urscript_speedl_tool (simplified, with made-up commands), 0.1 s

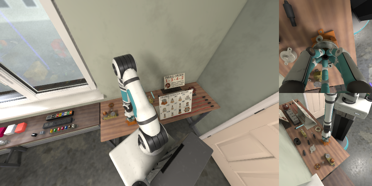R -90 911 439, 3 100 2, -85 4 -53, 16, tips 0 -17 147, 16 -4 146, 10 12 146, -10 11 146, -16 -7 146. Base. Camera 1008, 0 77 64, 100 0 0

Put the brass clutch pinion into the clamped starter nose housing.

speedl(in_tool([0.004, 0.003, 0.015, 0.00, 0.00, 0.00]), a=5)
rq_move(254)
set_thumb([0.000, 0.000, 0.000])
set_index([0.000, 0.000, 0.000])
set_middle([0.000, 0.000, 0.000])
set_ring([0.000, 0.000, 0.000])
set_little([0.000, 0.000, 0.000])
set_base([0.000, 0.000, 0.00])
